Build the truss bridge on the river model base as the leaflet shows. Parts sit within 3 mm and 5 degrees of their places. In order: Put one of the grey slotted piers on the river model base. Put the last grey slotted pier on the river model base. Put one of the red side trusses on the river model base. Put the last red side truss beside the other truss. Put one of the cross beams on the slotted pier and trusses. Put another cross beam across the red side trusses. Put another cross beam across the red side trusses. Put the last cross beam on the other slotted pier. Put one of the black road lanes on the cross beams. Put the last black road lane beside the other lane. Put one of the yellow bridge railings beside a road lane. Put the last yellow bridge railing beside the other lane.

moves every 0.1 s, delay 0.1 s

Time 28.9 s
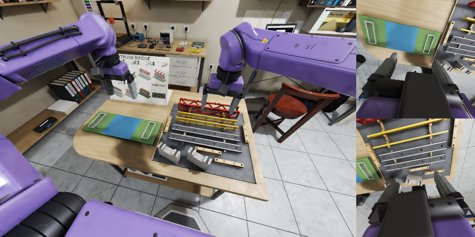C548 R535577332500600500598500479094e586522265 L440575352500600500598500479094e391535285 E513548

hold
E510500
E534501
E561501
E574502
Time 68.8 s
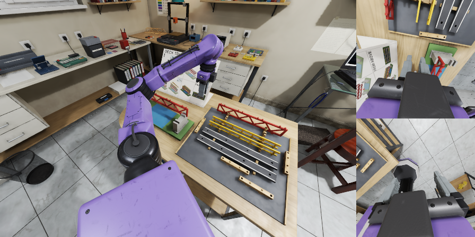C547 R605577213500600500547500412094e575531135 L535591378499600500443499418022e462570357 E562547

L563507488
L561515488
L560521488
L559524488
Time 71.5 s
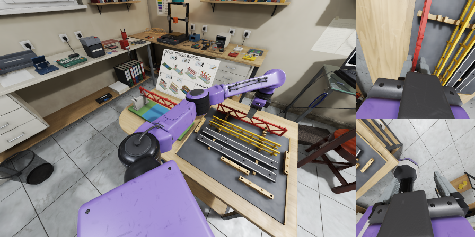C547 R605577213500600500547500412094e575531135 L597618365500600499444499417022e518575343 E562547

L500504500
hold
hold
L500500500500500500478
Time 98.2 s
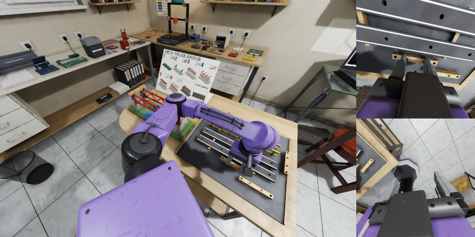C547 R606578213500600500547500412094e576533135 L560627301500600500582500443047e496587353 E562547

L478464518500510501500e476480510
L470459525500514501500e464477512
L464458530500517501500e457478510
L460460534500519501500
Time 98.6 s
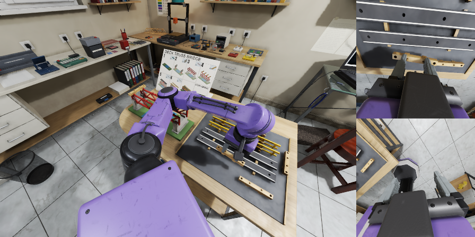C547 R606577213500600500547500412094e576533135 L550612309501600500572500431047e484578357 E562547

L457464536500521501500
L455468538500522501500
L454471539501522501500
L453475540501523501500
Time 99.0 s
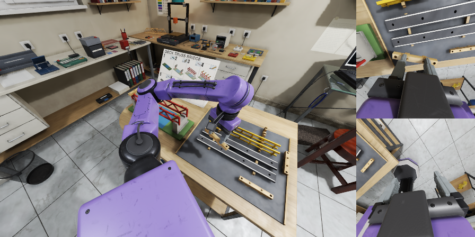C547 R606577213500600500547500412094e576533135 L534599323501600500552500414047e462572357 E562547

L452479540500523501500
L451483541500523501500
L451486541500523501500
L451488541501523501500
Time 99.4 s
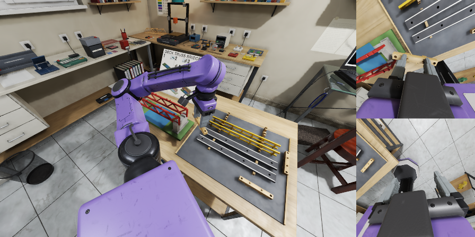C547 R606577213500600500547500412094e576533135 L517592337501600500525499403047e440569349 E562547

L452490541501523501500
L451490541501523501500e460501470
L451490542500524501500e465501471
L450491543500523500500e470498471
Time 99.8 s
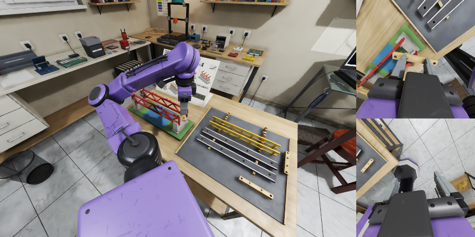C547 R606578213500600500547500412094e576533135 L499589352501600500496500400047e424570338 E562547

L449493543500523500500e473499472
L448496543501522500500e478497474
L447500544501522501500e482496477
L448503544501521501500e486497481
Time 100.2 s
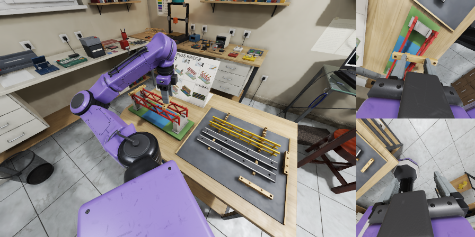C547 R606577213500600500547500412094e576533135 L481587367501600499468500405047e416569329 E562547

L449506544501520501500e489500485
L452509541501517501500e493501490
L457512536501515501500e495502493
L468514526501510501500e496502494
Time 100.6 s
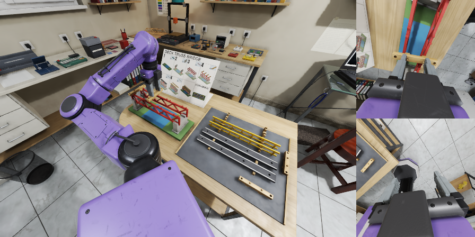C547 R606578213500600500547500412094e576533135 L464590381501600499448500415047e413569324 E562547

L479513517501506500500e497500495
L489510509500503500500e498500497
L494506505e499497498
hold
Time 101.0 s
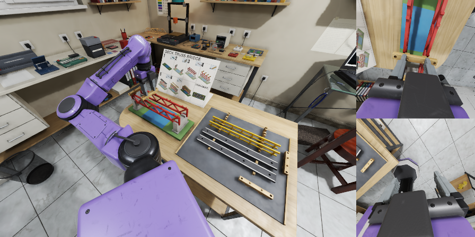C547 R606577213500600500547500412094e576533135 L458594386501600499443500418047e412569323 E562547

hold
L500500500501500500500
hold
hold
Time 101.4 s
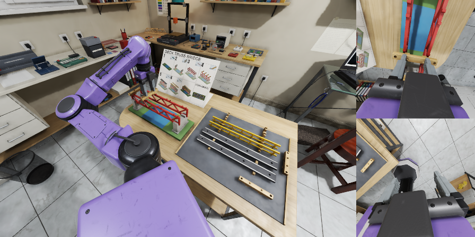C547 R606577213500600500547500412094e576533135 L458594386501600500443500418047e412569323 E562547

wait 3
L500501499499500500500
L500502499
L500503499
L500504500
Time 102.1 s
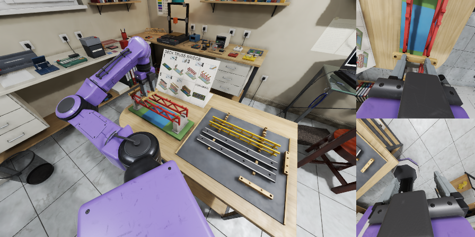C547 R606577213500600500547500412094e576533135 L458595386501600499443500418047e412569323 E562547

L500504500
L500504500
L500504500
L500504500
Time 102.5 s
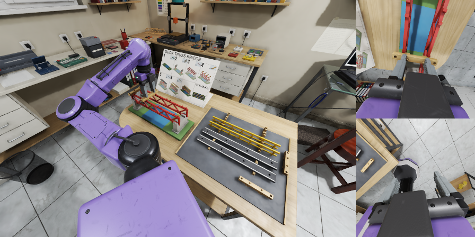C547 R606577213500600500547500412094e576533135 L458596386501600499443500418047e412570322 E562547

L500504499
L500503499500501499500
L500502500
L500502500
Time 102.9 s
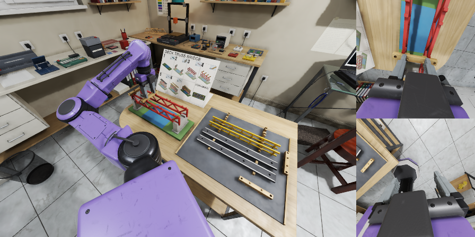C547 R606577213500600500547500412094e576533135 L458597386501600499443500418047e411571322 E562547

hold
hold
L500501500500500500510
L500500500
hold
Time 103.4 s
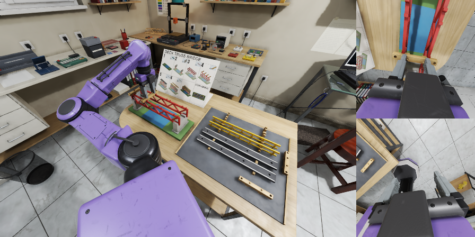C547 R606577213500600500547500412094e576533135 L458597386501600499442500418057e411571322 E562547

hold
hold
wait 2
L503493497
L508485493
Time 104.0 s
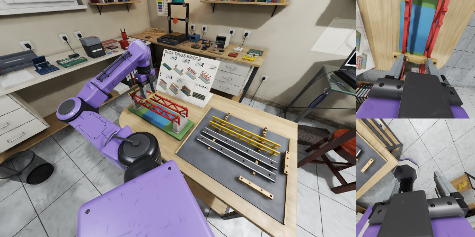C547 R606577213500600500547500412094e576533135 L458597386501600499443500418057e411570322 E562547

L517478484
L526476475
L535477467
L541480462
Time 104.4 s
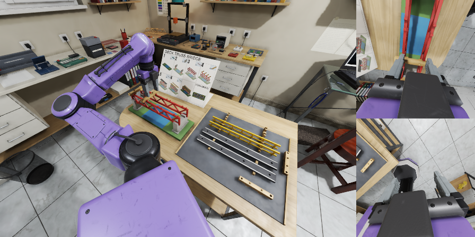C547 R606577213500600500547500412094e576533135 L466589378501600499442500418057e412564322 E562547

L545486458
L547492456
L547499456
L547505456499500500500e512495516
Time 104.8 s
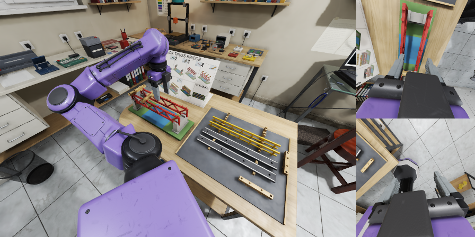C547 R606577213500600500547500412094e576533135 L483585363501600500442500418057e414558323 E562547

L547510456e515499521
L547512456e520502526
L547513456e528510534
L547513456e536519541
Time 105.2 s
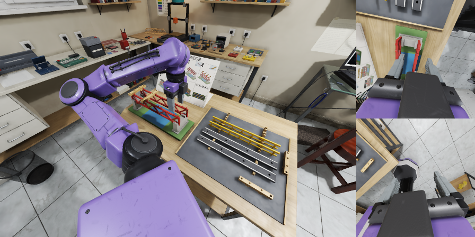C547 R606577213500600500547500412094e576533135 L500589347500600499443500418057e421558333 E562547

L547512456e546526546
L547512456e557529546
L548510456e567527543
Re500500500 L548510456500499500500e572521536
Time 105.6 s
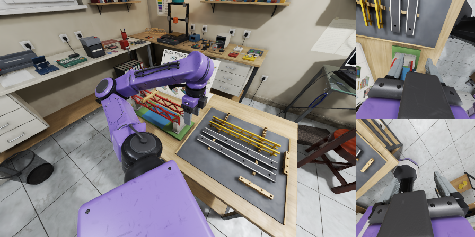C547 R606577213500600500547500412094e576533135 L517593332500600499443500418057e440568349 E562547

R500500500 L547510456e572513526
L547512456e571503517
L546516457
L545519458
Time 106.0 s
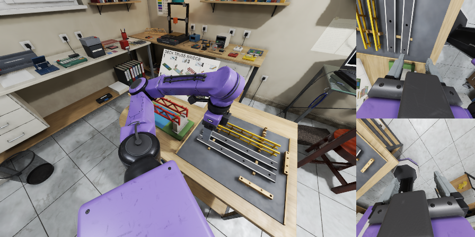C547 R605578213500600500547500412094e576533135 L534598316499600500443500418057e467571357 E562547

L545522458
L545523459e565510492
L544524459500500499500e563514488
L544524459e562517482
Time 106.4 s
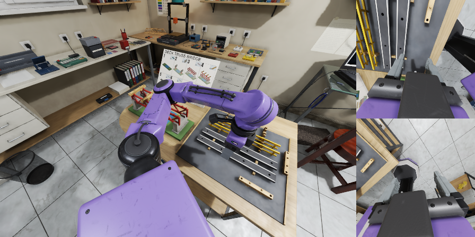C547 R605577213500600500547500412094e576532135 L550606301499600500443500418057e491574356 E562547

L544525459e558518478
L543526460e552519475
L541526463e546519473
L537525467e539518473
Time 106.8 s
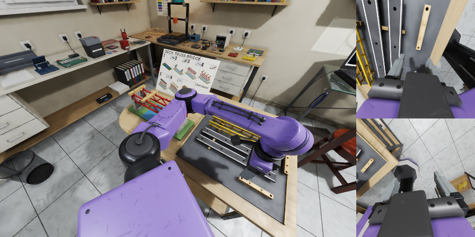C547 R605578213500600500547500412094e576532135 L565615287499600500443500418057e511580347 E562547

L528522475e527516479
L518517484e516515485
L510512492e507511492
L505507496
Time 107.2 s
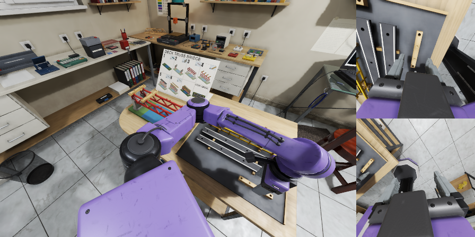C547 R605578213500600500547500412094e576533135 L573622279499600500443500418057e519585341 E562547

hold
hold
hold
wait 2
L500506501500500500473
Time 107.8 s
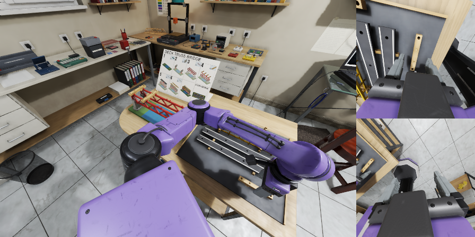C547 R605578213500600500547500412094e576533135 L574622279500600500443500418057e519586340 E562547

L501512501
L501518501
L501520500
L500518500e497515498
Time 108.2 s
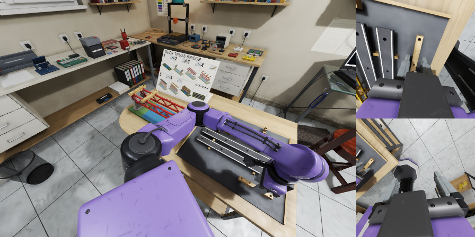C547 R605578213500600500547500412094e576533135 L574627279500600500443500418030e519588340 E562547

L499514500
L499508500
hold
L500501500
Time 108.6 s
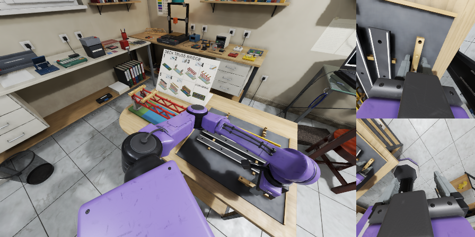C547 R605578213500600500547500412094e576533135 L574632279500600500443500418030e518592339 E562547

hold
hold
L500500500500500500470
hold
hold
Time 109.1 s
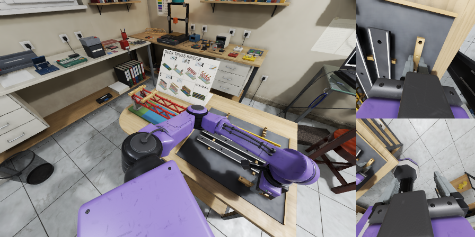C547 R605578213500600500547500412094e576533135 L574632279500600500443500418015e518592339 E562547

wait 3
L497492503500499500500
L494483506500498500500
L486473514500494500500e488480515
L477468522500490501500e479476521
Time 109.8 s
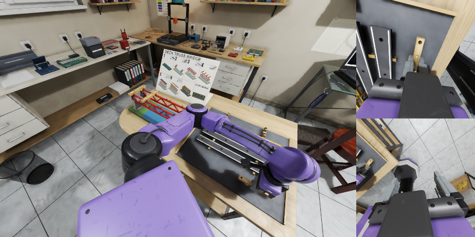C547 R605578213500600500547500412094e576533135 L573629280500600500444500417015e517590341 E562547

L469466530500486501500e469472526
L464465535500483501500e458470529
L460466539500481501500e451471527
L458468541500480501500e445472524
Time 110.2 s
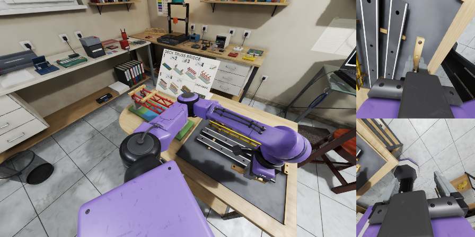C547 R605577213500600500547500412094e576532135 L562616291501600500460500408015e502578352 E562547

L457472541500479501500e440475519
L456474542500478501500e438480513
L456477542500477501500
L456479542500477501500
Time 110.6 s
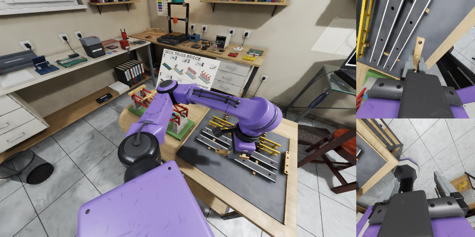C547 R605577213500600500547500412094e576532135 L548606304501600500482500402015e485572357 E562547

L457481542500477501500
L457483542500477501500
L457485542500477502500
L456487543500477502500
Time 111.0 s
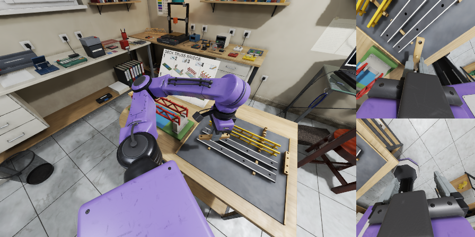C547 R605577213500600500547500412094e576532135 L533599319501600499511499401015e461568356 E562547

L456488543500477501500
L455489544501477501500
Re500500499 L454491544501477501500e452506474
L454492545501477501500e455504471
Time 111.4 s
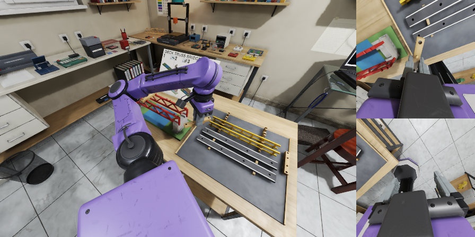C547 R605577213500600500547500412094e576532135 L515594337501600499542499409015e436572347 E562547

L453494546500478501500
L452496546500479501500
L452498547500479501500e469499470
L453501546501480501500e472492470
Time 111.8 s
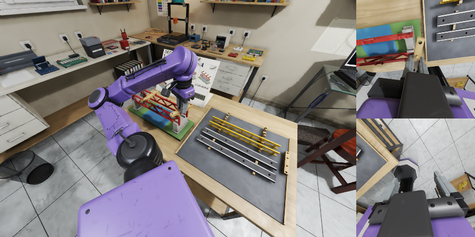C547 R605578213500600500547500412094e576533135 L500592351501600499562499422015e425573339 E562547

L456504544501482501500e477496475
L460508539501485501500e483499480
L471510528501490501500e489500486
L481512518501494501500
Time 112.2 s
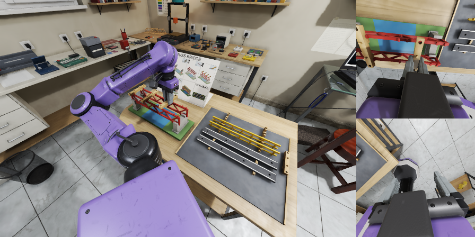C547 R605577213500600500547500412094e576533135 L483594368501600499579499439015e415571328 E562547

L490509509
L495505505
L498502502500499500500
L499501501
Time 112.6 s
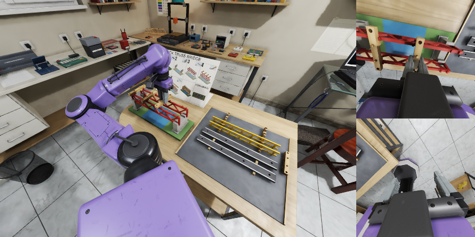C547 R605578213500600500547500412094e576533135 L479597371500600500581500442015e414572327 E562547

hold
hold
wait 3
L500501500
hold
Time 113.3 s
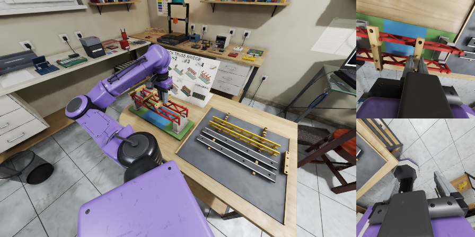C547 R605577213500600500547500412094e576533135 L479597371500600500582500443015e414572327 E562547

L501503500501501501500
L501504500
L501505500
L500504500
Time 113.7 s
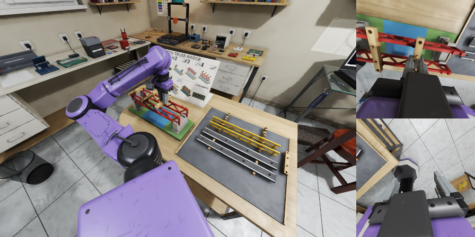C547 R605577213500600500547500412094e576533135 L479599371499600501581501442015e414573327 E562547

L500504500
L500504500
L500505500
L500504500
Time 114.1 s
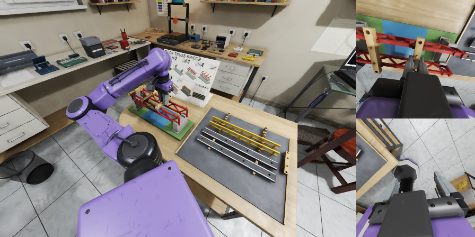C547 R605577213500600500547500412094e576533135 L479600371499600501581501442015e414574327 E562547

L500503500
hold
L500502500
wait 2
L500501500500500500515
L500500500
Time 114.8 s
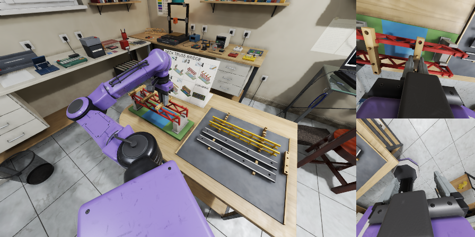C547 R605578213500600500547500412094e576533135 L479601371499600501581501442015e414574327 E562547

hold
hold
hold
hold
hold
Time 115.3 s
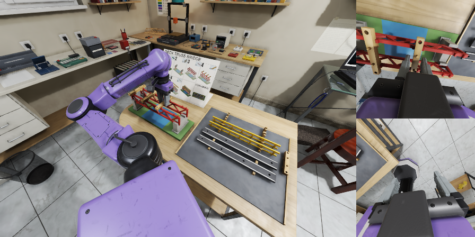C547 R605577213500600500547500412094e576533135 L479601371499600501581501442030e414574327 E562547

L500491500
L503481499
L514475493
L527475487
L542482480
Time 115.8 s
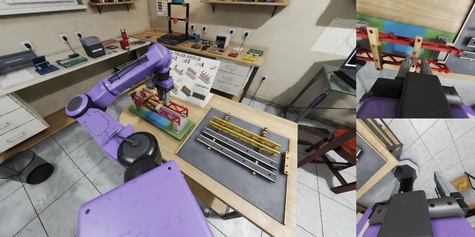C547 R606577213500600500547500412094e576533135 L482594370499600501581501442030e417569329 E562547

L551490475
L557497472
L558500471
L559502471
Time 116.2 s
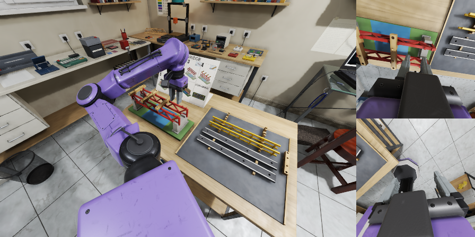C547 R605577213500600500547500412094e576533135 L500590361499600501581502442030e428565341 E562547

L559502472499499499500
L559503472
Re500500500 L559503472e561513528
L559503471e561506521
